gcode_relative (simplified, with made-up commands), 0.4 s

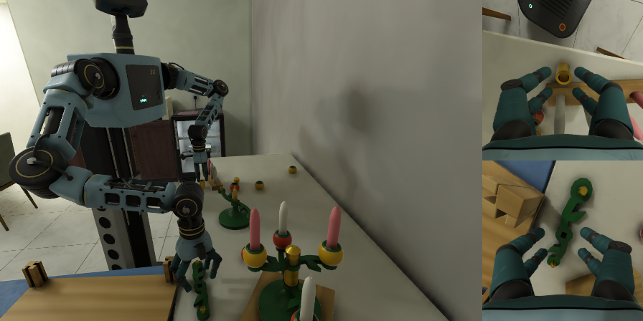R 418 -371 45, 0 0 -100, 69 72 0, 50, tips 19 -33 131, 19 33 131, -19 33 131, -19 -33 131. L 222 174 63, 0 -1 -100, -48 88 -1, 32, tips 19 25 131, 19 -24 131, -19 -24 131, -19 24 131. Base. Camera 635 -799 532, -20 91 -35, 98 21 -2

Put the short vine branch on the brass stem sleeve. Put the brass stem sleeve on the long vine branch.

T1 G91 G1 X2.4 Y0.5 Z-11.3 A0.0 B0.0 C0.0 S32.2
T1 M100 (thumb) 0.0 9.9 -0.2
T1 M100 (index) 0.0 -10.3 -0.1
T1 M100 (middle) 0.0 -10.2 -0.1
T1 M100 (ring) 0.0 10.2 -0.1
T2 G91 G1 X-0.8 Y1.1 Z-10.7 A0.0 B0.0 C0.0 S22.3
T2 M100 (thumb) 0.0 -6.0 0.0
T2 M100 (index) 0.0 5.7 -0.3
T2 M100 (middle) 0.0 5.9 0.0
T2 M100 (ring) 0.0 -5.2 0.0
